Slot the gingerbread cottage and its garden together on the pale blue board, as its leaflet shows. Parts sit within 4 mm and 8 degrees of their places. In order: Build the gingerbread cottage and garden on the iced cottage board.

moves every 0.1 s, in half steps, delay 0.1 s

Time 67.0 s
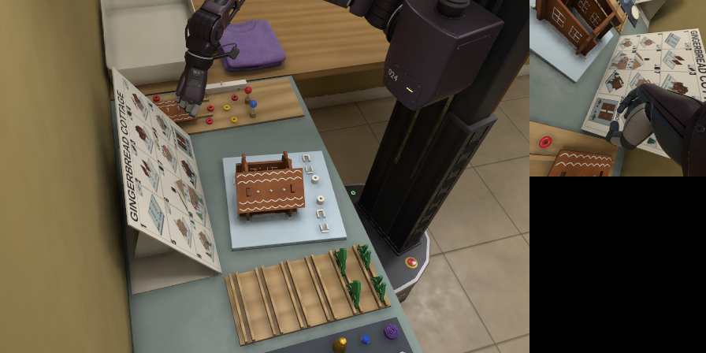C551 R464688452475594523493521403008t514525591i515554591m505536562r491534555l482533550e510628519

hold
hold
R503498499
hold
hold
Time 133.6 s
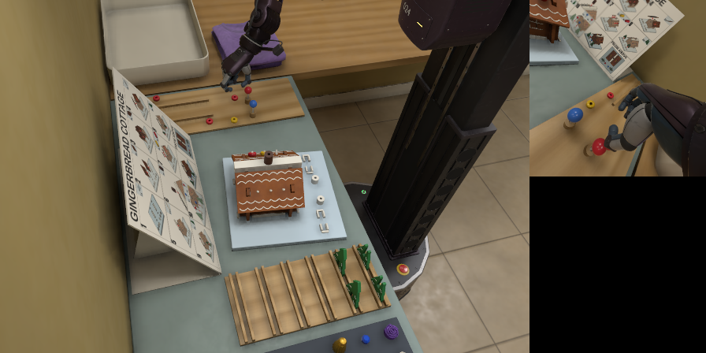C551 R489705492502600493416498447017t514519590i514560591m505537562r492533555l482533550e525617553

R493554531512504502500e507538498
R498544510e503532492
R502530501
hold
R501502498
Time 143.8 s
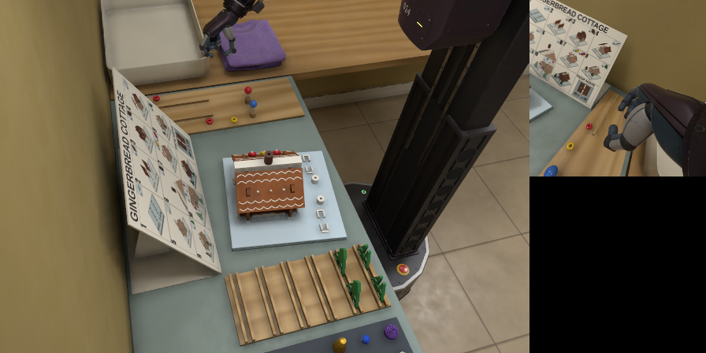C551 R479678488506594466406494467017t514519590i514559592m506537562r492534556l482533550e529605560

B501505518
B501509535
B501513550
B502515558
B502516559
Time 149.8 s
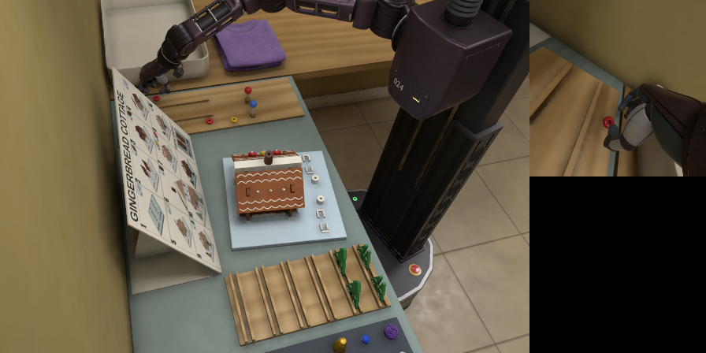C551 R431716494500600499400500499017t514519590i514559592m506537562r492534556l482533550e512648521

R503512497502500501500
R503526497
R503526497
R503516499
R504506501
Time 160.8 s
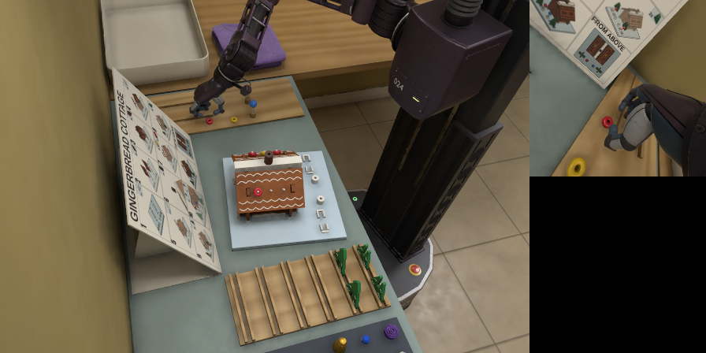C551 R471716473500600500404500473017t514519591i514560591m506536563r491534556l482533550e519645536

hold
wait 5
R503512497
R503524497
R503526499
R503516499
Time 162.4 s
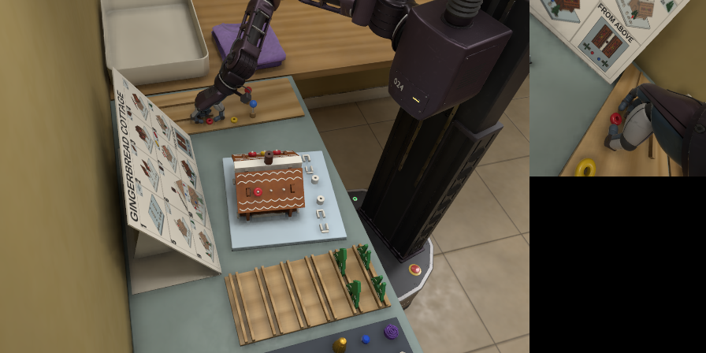C551 R471721472500600500404500473015t514520591i514559591m506536563r491534556l482533550e518647535

R502500501i500495500
Rt500501500i500495501
Ri500501500
R501502498t499500499i500499499m500500499r500500499l500500499
Rt500502498i501497498m500500497r500500497l501500498
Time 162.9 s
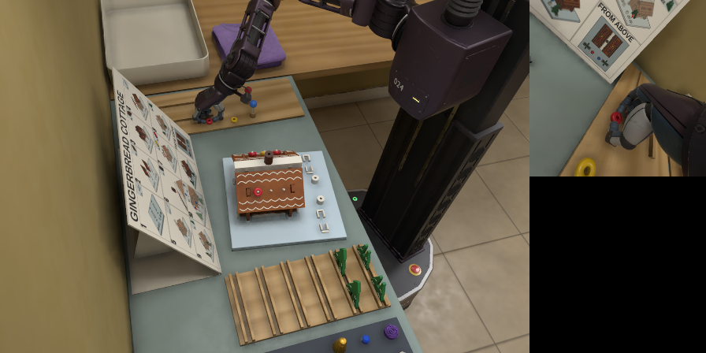C551 R471721473500600500404500473008t515524591i515553592m506536563r491534556l482533550e518647535

R501502498i501496498
Rt501504499i501495499m500500497r500500498l501500498
R503502499m500500497r500500498l501500498
Rr500500498
Rm500500497r500500498l500500498
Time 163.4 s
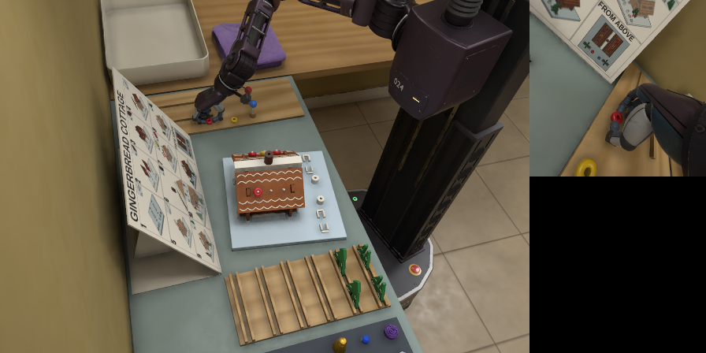C551 R471722473500600500404500473008t515524590i515552591m506537559r491534552l483533548e518647535

Rr500500498
hold
Rm500501498r500501498l500501499
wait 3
Rr500501499l500501499
hold
hold
R503488499500498500500
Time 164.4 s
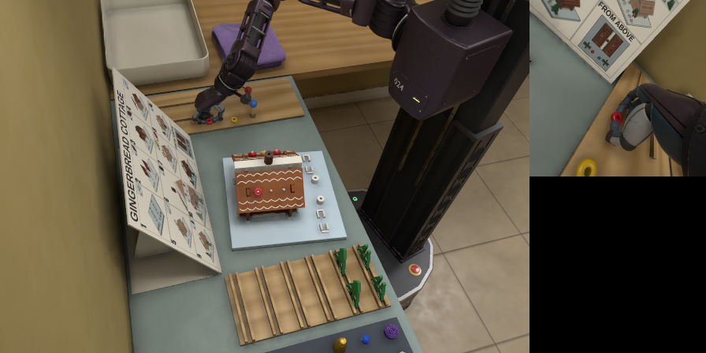C551 R471722473500600500404500473008t515525590i515552592m506538554r492535548l482534544e518647535

R503470497502496501500
R505448493504492501500
R507432488508486501500
R514418473513480500500
R522410459515476499500e494452483
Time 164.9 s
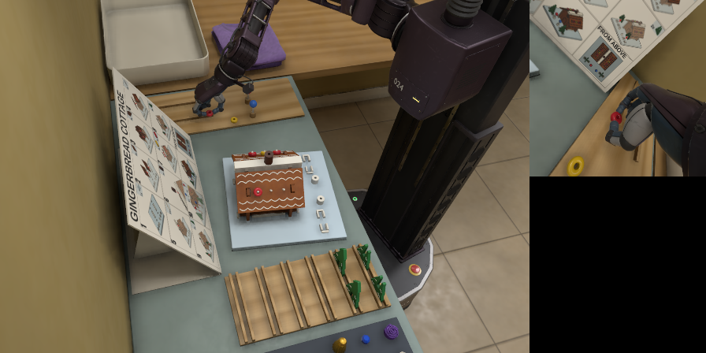C551 R472711471499600504406500466008t515525590i515552592m506538554r492535548l482535544e519644536

R532412443517472500500
R538418433520472499500
R541432424520470497500
R543440418518468496500
R546452415519468494500
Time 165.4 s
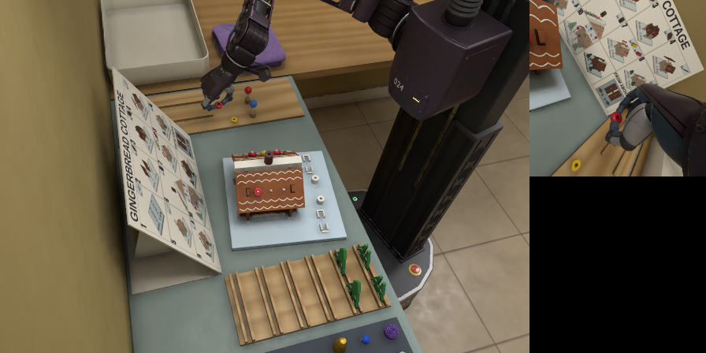C551 R481690455497598520418509444008t515525590i515552592m506538554r492535548l482535544e515632527

R549458414519470494500e485456413
R550466412522470493500e489458409
R550472412520470492500e498456401
R550480410521470491500e507456396
R550484410521470491500e512466393
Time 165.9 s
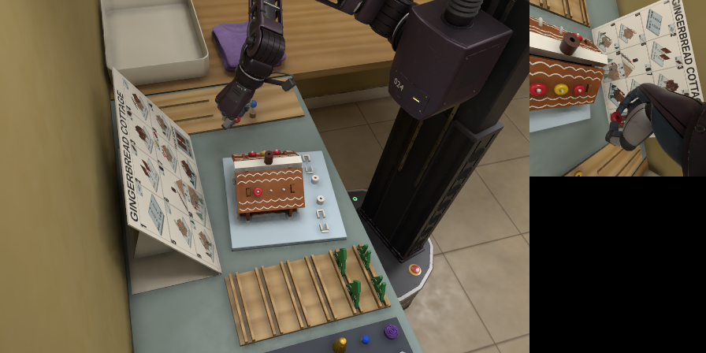C551 R493681433495593536437525426008t515525590i515552592m506538554r492535548l482535544e512620503

R553488409519470490500e519470390
R556492408519472488500e526478388
R556496406519472488500e534488385
R557502404519472488500e539504384
R559512404519474488500e542522386
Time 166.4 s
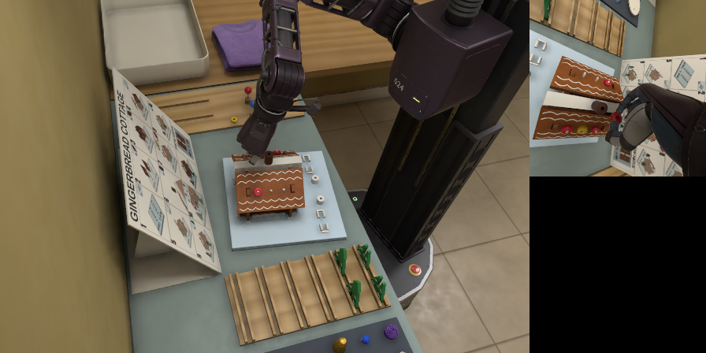C551 R508678407492584553465547419008t515525590i515552592m506538554r492535548l482535544e520614467

R559520411518478487500e544538388
R557534421516480487500e537560405
R552548440513482488500e528572425
R530556481509488493500e506556466
R512554515505494498500e483542505
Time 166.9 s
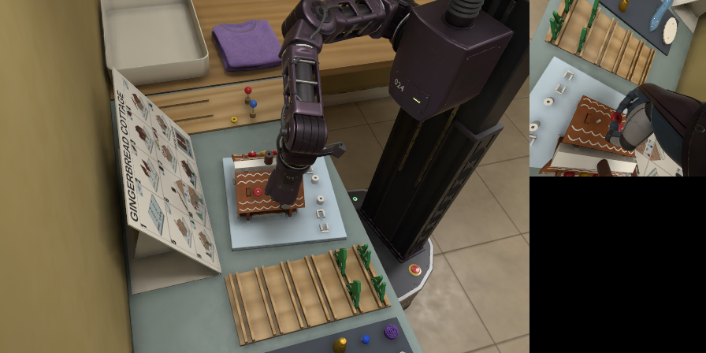C551 R520687390492578563483561422008t515525590i515552592m506538554r492535548l482535544e528625447

R500542530
R497528525
R500514513i500496497
hold
hold
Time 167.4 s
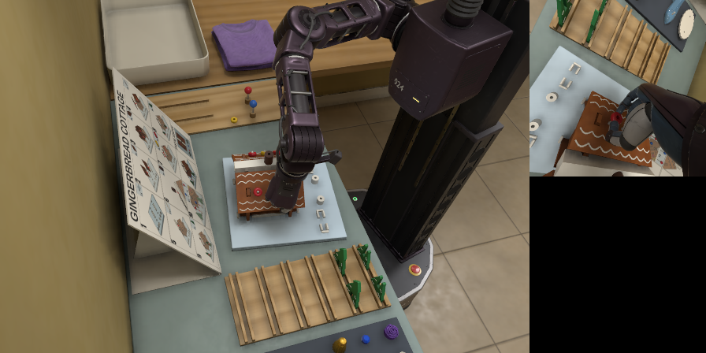C551 R520695395491577564485562423008t515525590i515552591m506538554r492535548l482535544e524631450

R502498501
hold
R501498503500498500500
R502496505498498499500e497490508
R501498509497498501500e497484508
R500504513e497486509
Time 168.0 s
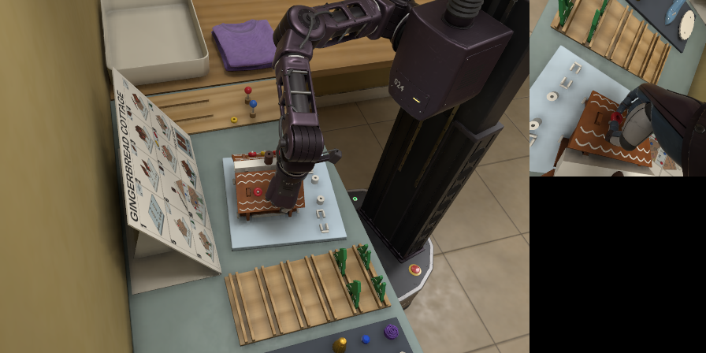C551 R520695395491577563486562423008t515525590i515552591m506538554r492535548l482535544e524631450

R500510513e497490508
R502512511e500488506
R502508507
hold
hold
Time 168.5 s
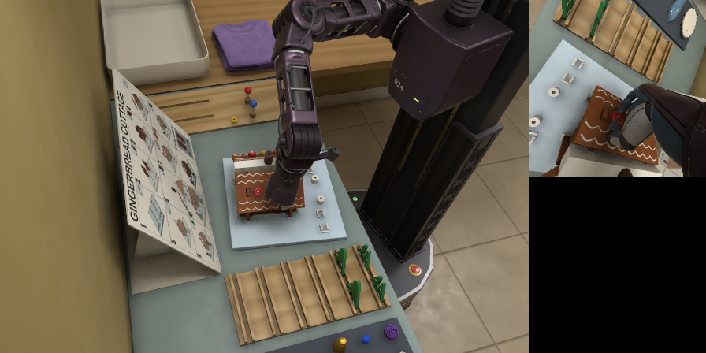C551 R519697398490577563486561422008t515525590i515552591m506538554r492535548l482535544e524628452

hold
Rt500501500i500498499
Rt500499500i500499500
Rt500498500i500502500
Rt499496500i499504500
Rt499494501i499507500m500500502r500500502l500500501
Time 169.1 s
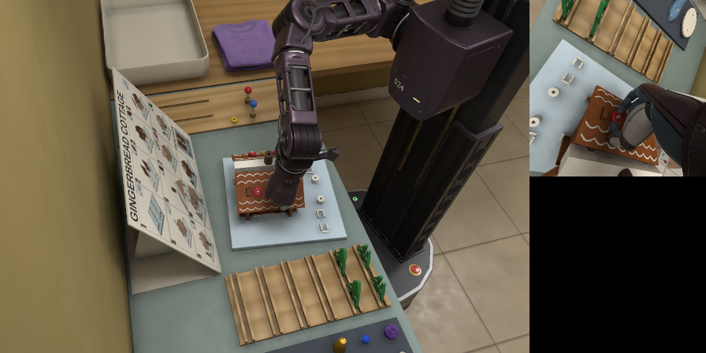C551 R519697398490577563486561422009t515523591i515553591m506538554r492535548l482535544e524628452

Rt499496500m500499504l500500502
Rt500499500m500500505r500499505l500500503
Rm500500505r500500503l501498504
R503494497t500501500m500500504r500500503
R504482489l501499502
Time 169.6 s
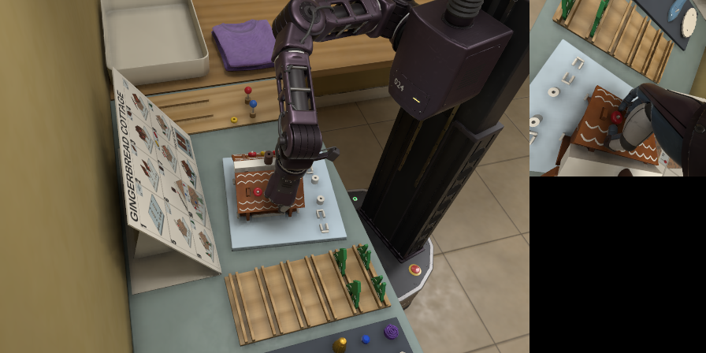C551 R519697398490577563486561422017t514519591i514560591m506537560r492534552l482534547e524628452

R506468485r500500502l500500501
R505458487l500500501
R504456495
R501464503r500499501e506472507
R501476509e504474506
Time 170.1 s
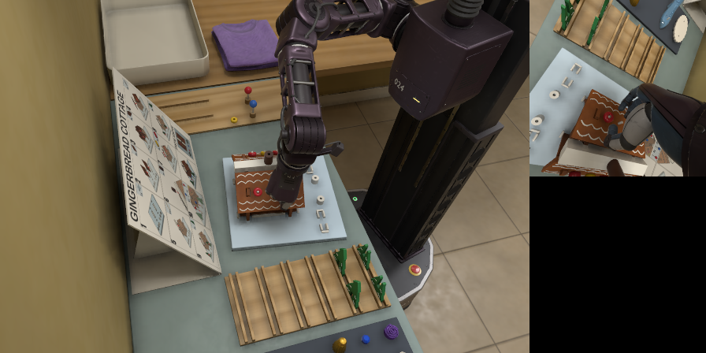C551 R520689395490577563486561422017t514519591i514560591m506537562r492535555l482533550e525625451

hold
R502496501
hold
hold
R502500501
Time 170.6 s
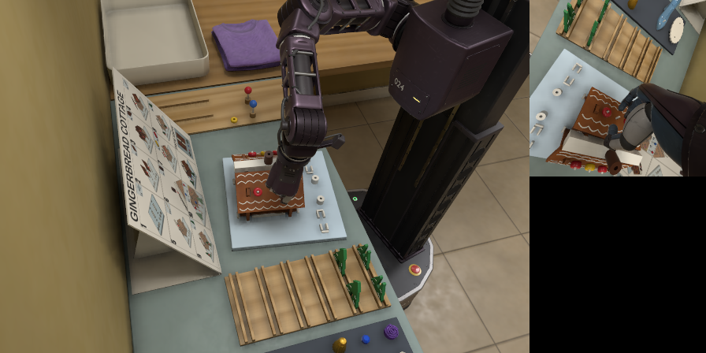C551 R520686396490577563486561422017t514519591i514560591m506537562r492534555l482533550e526621451

hold
hold
R501500503
hold
R504500501
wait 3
B498506497
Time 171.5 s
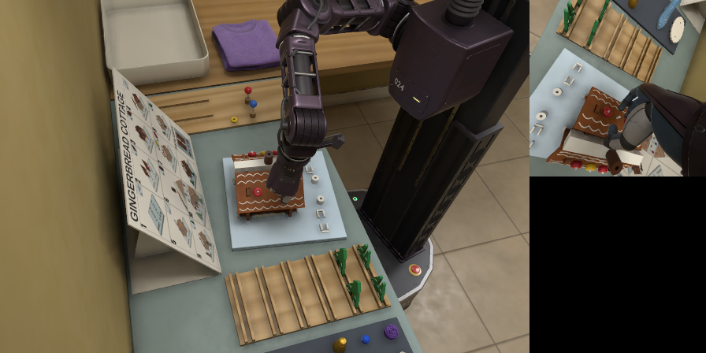C551 R520686396490577563486561422017t514519591i514560591m506537562r492534555l482533550e526622452

B496516492
B493528486
B490538481
B488547476
B487553473
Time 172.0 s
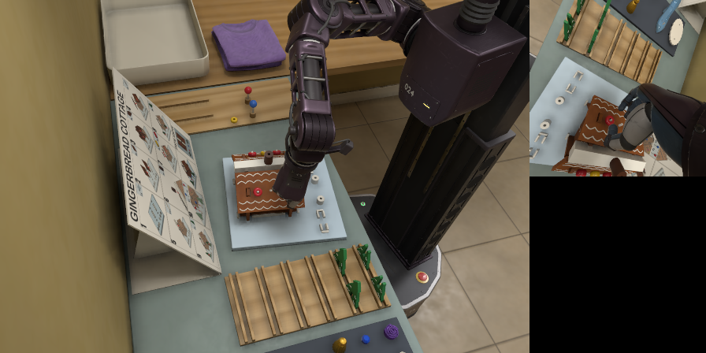C551 R525686392492577563483561423017t514519591i514560591m506537562r492534555l482533550e533621447

B485559470
B484562469
B484564468
B485562469
B486559470
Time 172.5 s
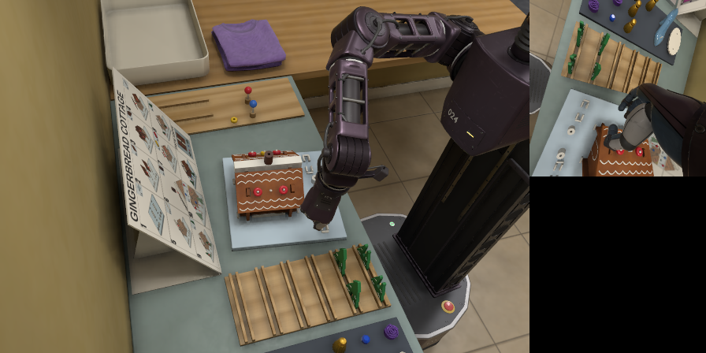C551 R540686379499577563474561425017t514519591i514560591m506537562r492534555l482533550e554622433

B487553473
B488546476
B490537481
B493527487
B496516492
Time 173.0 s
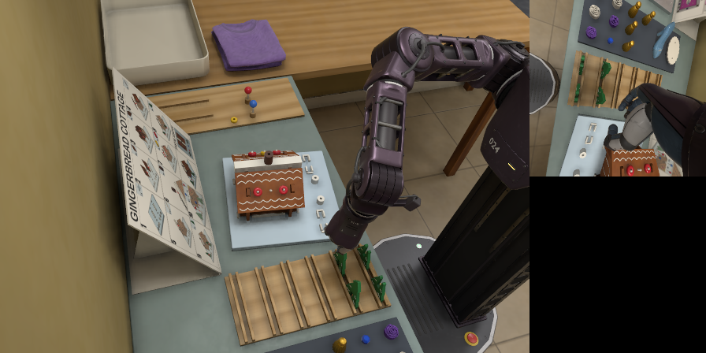C551 R551686367505577563467561428017t514519591i514560591m506537562r492534555l482533550e570622419

hold
hold
hold
hold
hold
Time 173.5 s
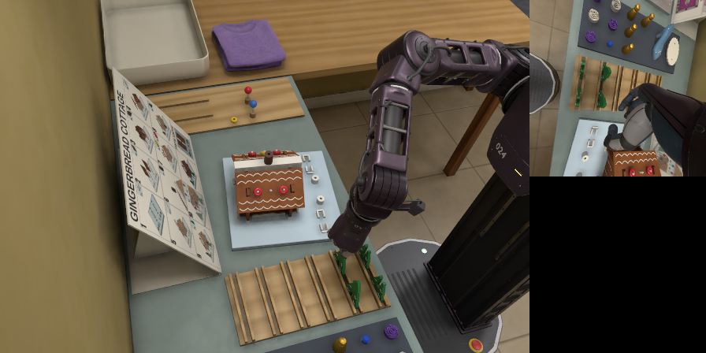C551 R551686366506577563466561429017t514519591i514560591m506537562r492534555l482533550e572621417

hold
hold
hold
R494488517499504504500e501482515
R482478538495508507500e502460535
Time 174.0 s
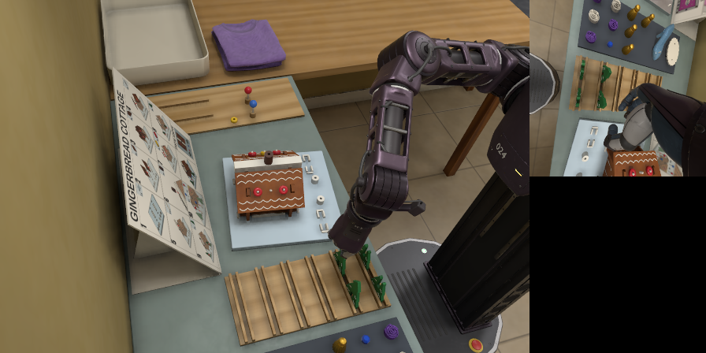C551 R551686365506577563466561429017t514519591i514560591m506537562r492534555l482533550e572622417

R466466562492512510500
R455464581491518514500
R448464594489522517500
R447468598489524519500
R447474598489526519500
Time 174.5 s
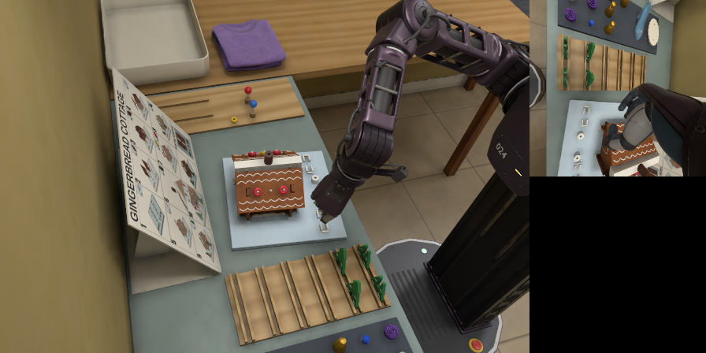C551 R542679382506582557451552430017t514519591i514560591m506537562r492534555l482533550e571612435

R446478599487528519500
R446484599487530519500
R446488599487530519500
R446492599487532517500
R447496598486532516500e512530583
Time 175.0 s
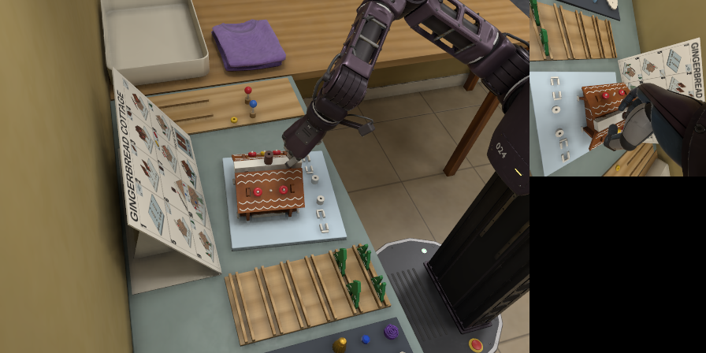C551 R527674408505589545427533441017t514519591i514560591m506537562r492534555l482533550e573610460

R446500599486534516500
R447506598486534516500e512542573
R447510598486534516500e512544564
R447516596484534513500
R447522596485536512500
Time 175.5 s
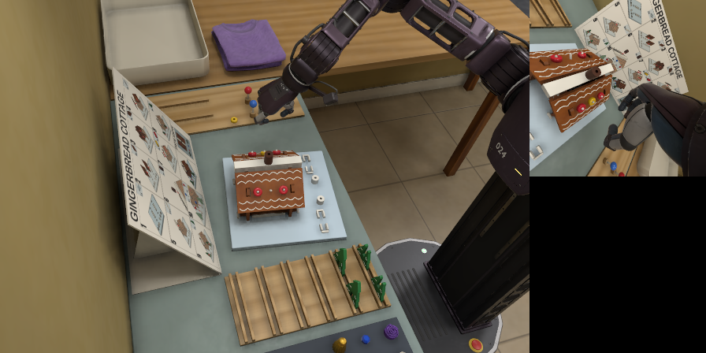C551 R512675434503595531409515463017t514519591i514560591m506537562r492534555l482533550e576619479

R448528594485536512500
R448536594485534512500
R451546591486534510500e502534518
R453558587486534508500e495536507
R458568578487532506500e490540498
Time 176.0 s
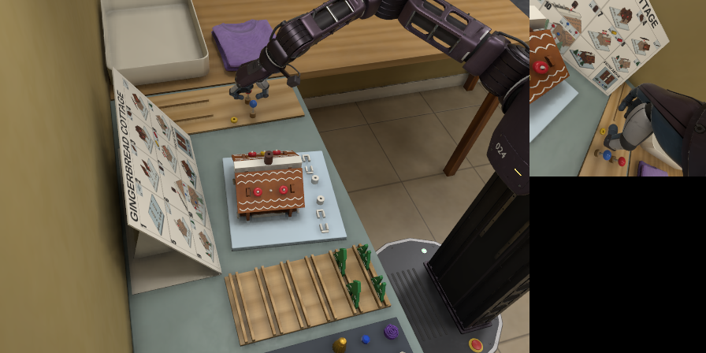C551 R498684458502599515400503492017t514519591i514560591m506537562r492534555l482533550e578629488

R463582565487530506500
R470590553487528506500
R480588535490524505500
R491580518492518504500
R498562506495512502500
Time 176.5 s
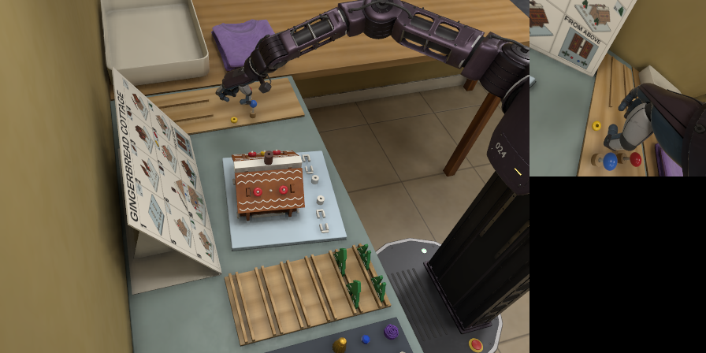C551 R489706475501600503402500519017t514519591i514560591m506537562r492534555l482533550e574642485

R500544500496508500500
R501522498
hold
R503500497501500503500
R503498497
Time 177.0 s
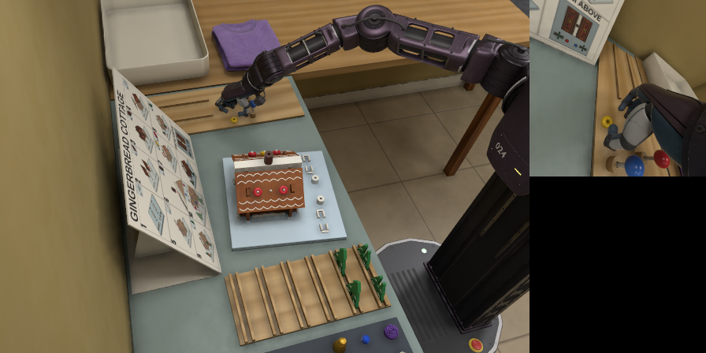C551 R488716476501600500403501525017t514519591i514560591m506537562r492534555l482533550e573648483

hold
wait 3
R503496497
hold
hold
hold
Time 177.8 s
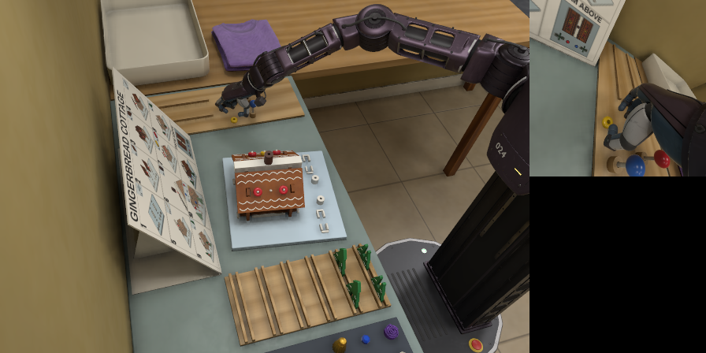C551 R488716475500600500403500525017t514519591i514560591m506537562r492534555l482533550e573648483

R503512497
R503526497498500499500
R503526497
R503518497e498506493
R503508497
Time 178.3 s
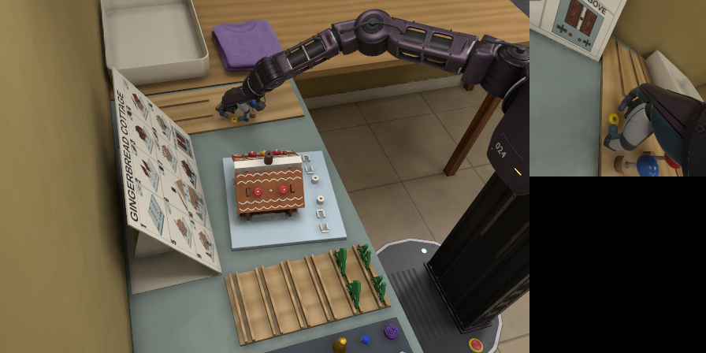C551 R488720475500600500403501525017t514519591i514560591m506537562r492534555l482533550e573650482

hold
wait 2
Rt500505500i501495500
hold
R503500499i500495500
Ri500495500
